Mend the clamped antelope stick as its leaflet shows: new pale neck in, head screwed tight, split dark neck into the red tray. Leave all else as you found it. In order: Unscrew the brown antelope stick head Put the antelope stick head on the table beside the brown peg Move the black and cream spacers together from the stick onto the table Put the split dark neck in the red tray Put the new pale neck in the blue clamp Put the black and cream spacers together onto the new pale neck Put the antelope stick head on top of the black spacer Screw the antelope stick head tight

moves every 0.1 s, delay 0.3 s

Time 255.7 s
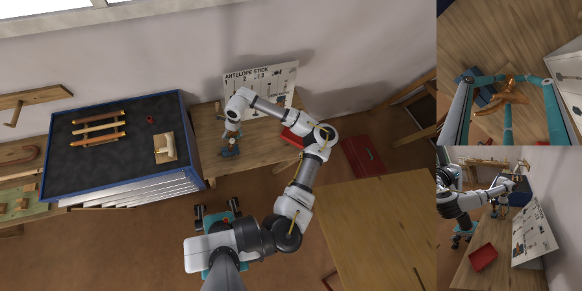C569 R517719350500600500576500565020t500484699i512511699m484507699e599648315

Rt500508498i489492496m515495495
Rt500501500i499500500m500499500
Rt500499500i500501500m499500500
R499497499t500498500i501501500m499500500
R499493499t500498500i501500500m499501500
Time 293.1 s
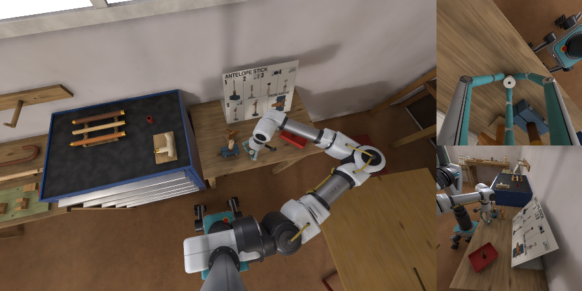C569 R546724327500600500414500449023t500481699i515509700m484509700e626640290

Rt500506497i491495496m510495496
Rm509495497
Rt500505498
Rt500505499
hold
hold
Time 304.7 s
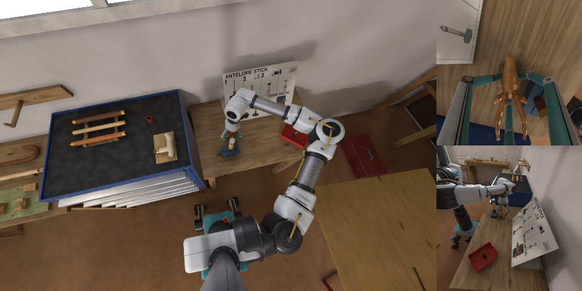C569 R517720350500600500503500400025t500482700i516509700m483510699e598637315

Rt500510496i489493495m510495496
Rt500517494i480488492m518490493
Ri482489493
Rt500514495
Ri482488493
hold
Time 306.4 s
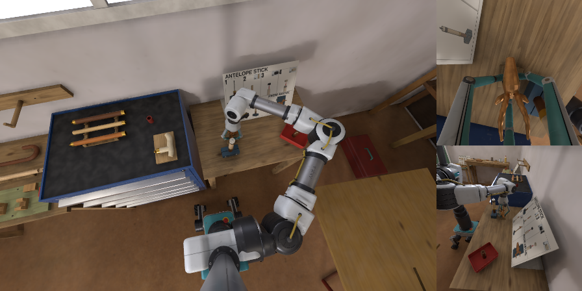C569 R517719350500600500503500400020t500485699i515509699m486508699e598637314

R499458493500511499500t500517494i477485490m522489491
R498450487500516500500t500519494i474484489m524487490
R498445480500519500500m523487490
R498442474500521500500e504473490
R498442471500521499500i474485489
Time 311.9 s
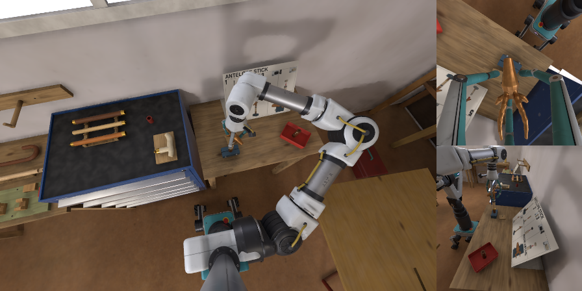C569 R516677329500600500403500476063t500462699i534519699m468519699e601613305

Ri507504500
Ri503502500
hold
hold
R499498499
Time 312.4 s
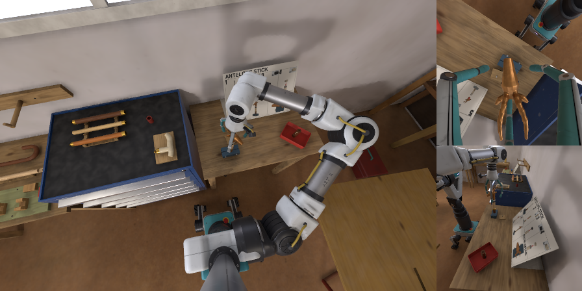C569 R516677329500600500403500476110t500439700i553531700m447531699e601613305

R499496498
R499494498
R499491498
R499489498
R499488498
R498489496
R493491490
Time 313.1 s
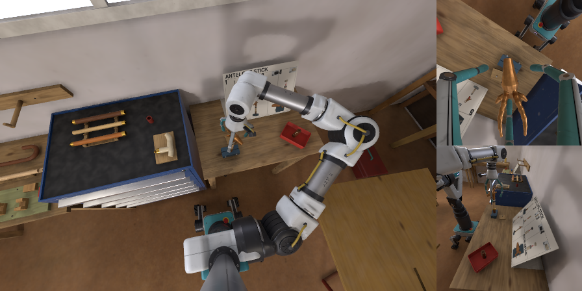C569 R516676329500600500403500476110t500439700i553531700m447531699e601612304

R487494482
R483496476e493491500
R480498473500499500500
R478498470500495500500
R474499469500491500500
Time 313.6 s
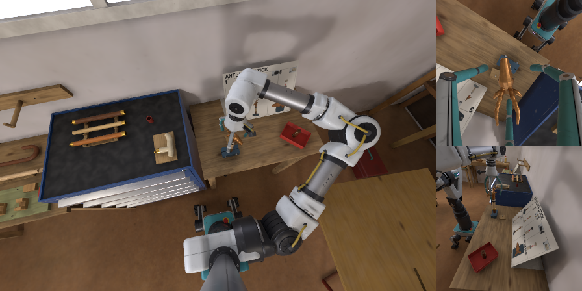C569 R514672325500600500403500476110t500439700i553531700m447531699e599609304

R465499476500492500500
R457499488
R456499508t500502500
R462500524
R478500538t500502500
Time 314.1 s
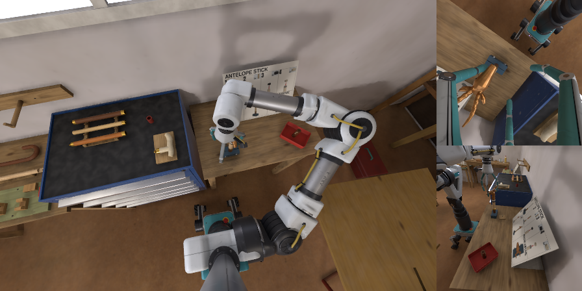C569 R502672314500600500405500469111t500437699i553531700m447531699e588605308

R495500544
R516499541e512510501
R532499531e527509494
R542498514
R545499496
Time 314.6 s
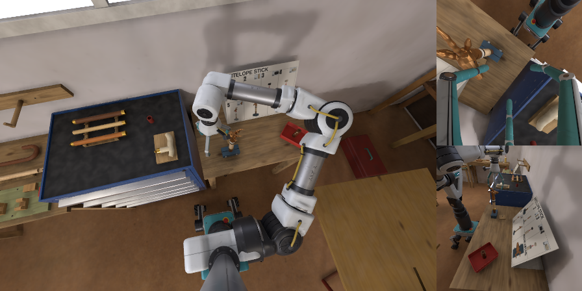C569 R492672327500600499405500468109t500440699i553531700m447531699e581606312

R538499477t500498500
R527499463
R507499455t500498500
R489499454
R470499463
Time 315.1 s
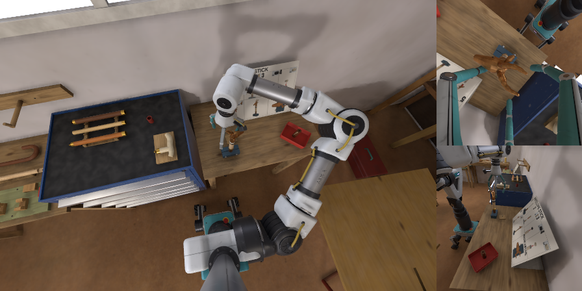C569 R509672329499600500405499468109t500440700i553531700m447531699e596609306

R459499477e467487511
R454499497e461489514
R457499515e462495515
R469499531t500502500e473502513
R484500541e484508511
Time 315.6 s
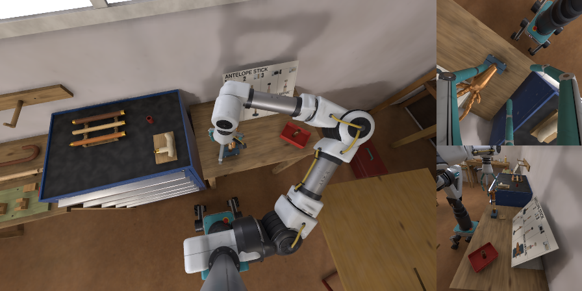C569 R501672314500600500405500468111t500437699i553531700m447531699e587604308

R505500543e502510505
R522499538
R537499524
R544499508
R542499487t500498500
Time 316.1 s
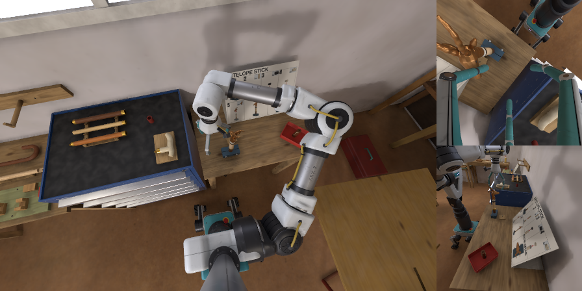C569 R495672330500600500405500468109t500440699i553531700m447531699e582606312

R535499470
R518499458
R501499454t500499500
R480499459e490488499
R465499468e474486507
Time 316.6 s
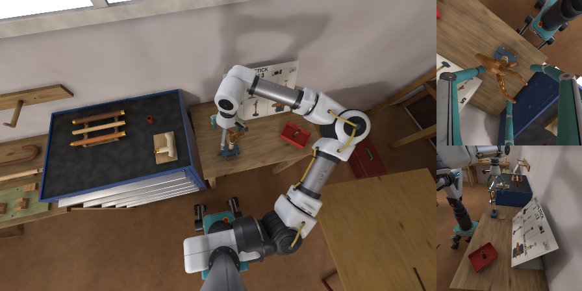C569 R510673325499600501405500468110t500438699i553531700m447531699e597609306

R456499485e463488513
R454499503e460493516
R461499523t500502500
R473499536
R493500543
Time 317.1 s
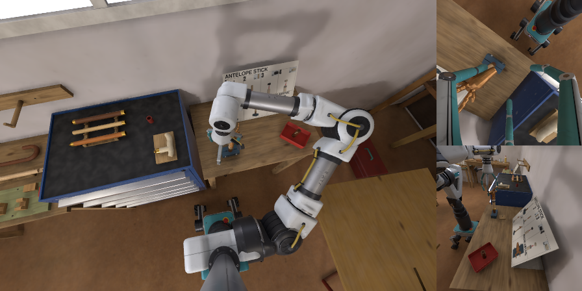C569 R499673314500600500405500468111t500437699i553531700m447531699e585604309

R512500542
R530499532
R542499518
R545499498
R541499480
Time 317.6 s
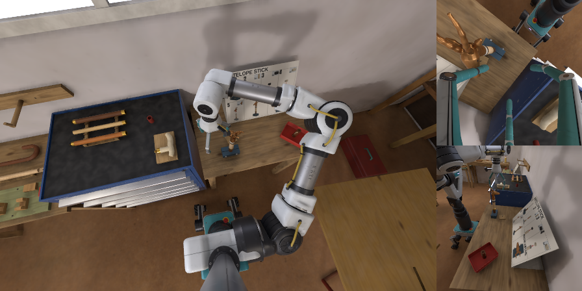C569 R496673331500600500405500468109t500440700i553531700m447531699e583607312

R527498465t500498500e531502483
R511499456e519496486
R491499455
R474499460
R460499476
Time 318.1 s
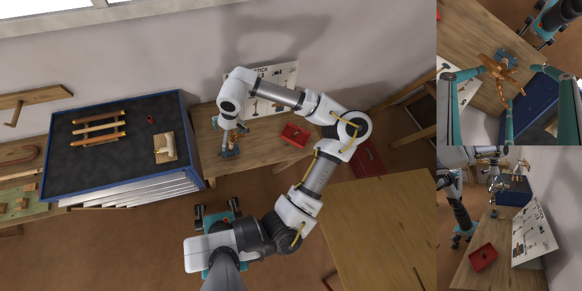C569 R510673324499600501405500468110t500438700i553531700m447531699e597608305

R453499492
R456499513t500502500
R465499528
R483499540
R501500544
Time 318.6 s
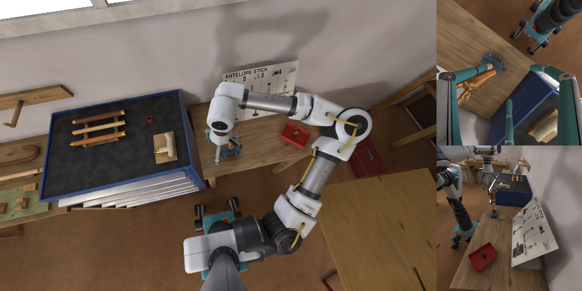C569 R496673315500600500405500468111t500437699i553531700m447531699e584603309

R521500539
R535500527
R544499509e539509487
R544499491e541507483
R535498475e537504482
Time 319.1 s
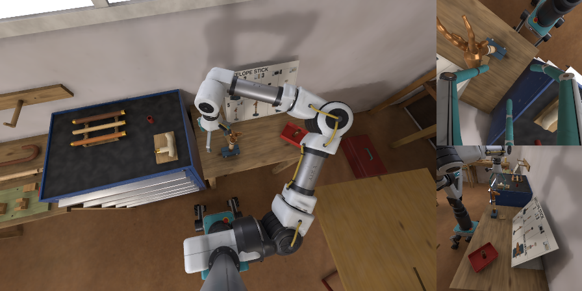C569 R498673332500600500405500468109t500440699i553531700m447531699e584607311

R523499465t500498500e528503485
R509498463e515498489
R498499465e505498495
R490499472e497497500
R486499478e493496502
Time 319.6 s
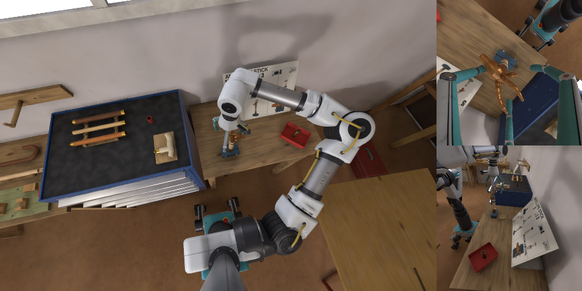C569 R511673325499600501405500468110t500438699i553531700m447531699e597608304

R486499484
R488498488t500505501
Rt500507501
Rt500510501
R497499497t500512501
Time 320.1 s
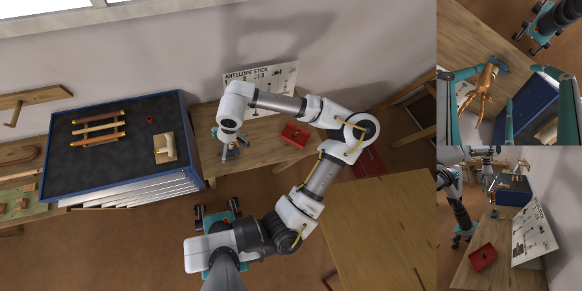C569 R507673315500600500405500468114t500432699i553531700m447531699e594606304

Rt500513500
Rt500513500
Rt500513500
Rt500513500
hold
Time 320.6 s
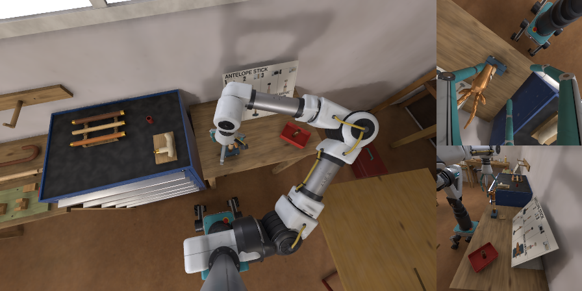C569 R506673314500600500405500468112t500435699i553531700m447531699e594605305

Rt500513500
hold
Rt500513501
R496498498
hold
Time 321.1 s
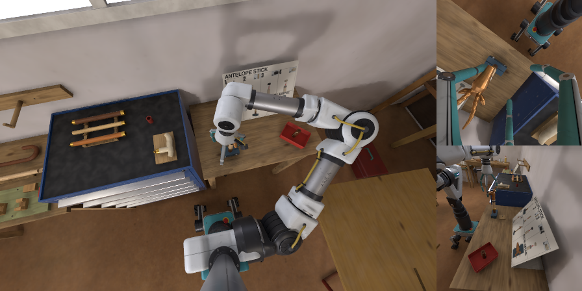C569 R506673314500600500405500468111t500437699i553531700m447531699e594605305

hold
R499498502
R503497506t500512500
R508495512
R511491516
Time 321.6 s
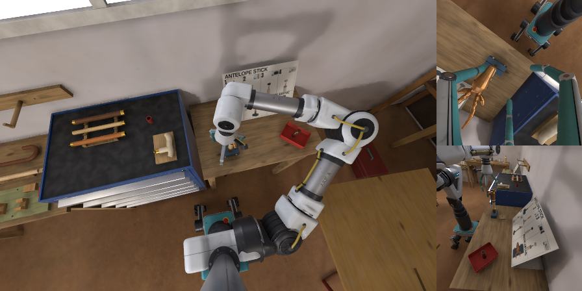C569 R506673314500600500405500468110t500438700i553531700m447531699e593605305

R509478514t500505500
R505463507t500501500
R501448501t500493500
R500440498t500491500
R501438493t500492500e494478488
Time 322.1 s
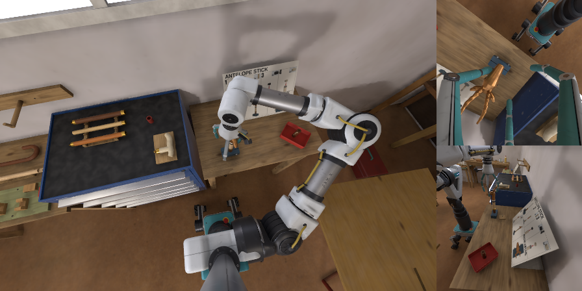C569 R510669319500600500405499468103t500449700i553531700m447531699e597606303

R504440486t500496500e497479486
R508450472e504482483
R513462461e512488481
R515477456e516493482
R514486459e516497485
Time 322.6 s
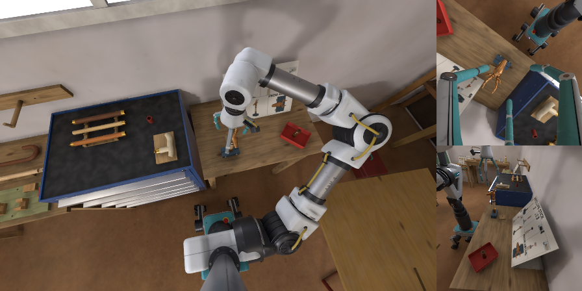C569 R512644317500600500405500468109t500439700i553531700m447531699e595596298

R509493469e513500490
R505496479e509501493
hold
R500499495
hold
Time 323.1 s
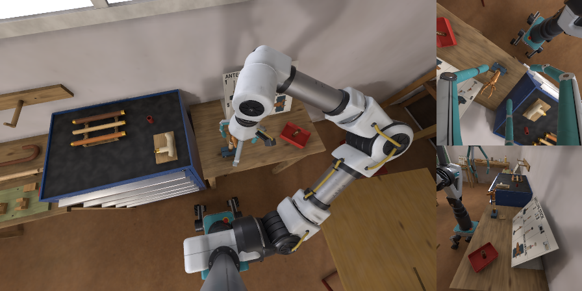C569 R517636302500600501405500468110t500439700i553531700m447531699e600594292

hold
hold
hold
hold
hold
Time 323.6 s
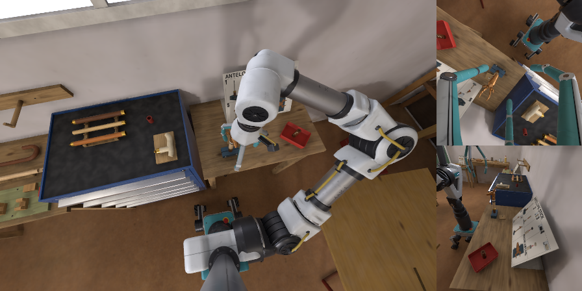C569 R518635300500600500405500468110t500439700i553531700m447531699e600593291

hold
hold
hold
hold
hold
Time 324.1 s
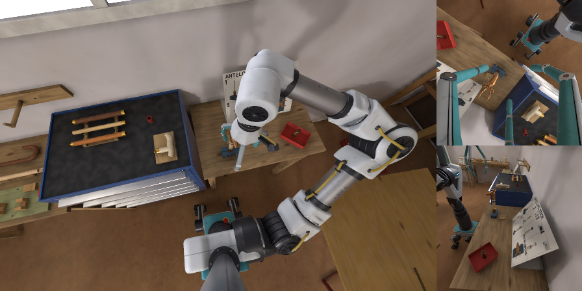C569 R518635300500600500405500468110t500439700i553531700m447531699e600593291

done
